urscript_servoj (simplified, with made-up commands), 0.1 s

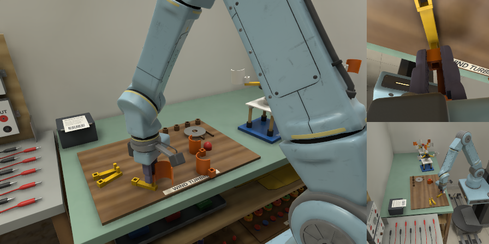R joints -9 26 15 127 -22 33 -10, 424 141 51, -1 0 -100, 59 -81 -1, 15. Torso joints 504. Base. Camera -38 291 417, 80 -43 -42, -48 -87 -3
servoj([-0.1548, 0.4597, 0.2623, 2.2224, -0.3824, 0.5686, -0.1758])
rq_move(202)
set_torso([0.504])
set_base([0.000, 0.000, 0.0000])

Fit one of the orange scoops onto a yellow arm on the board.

servoj([-0.1587, 0.4675, 0.2579, 2.2243, -0.3837, 0.5573, -0.1692])
rq_move(227)
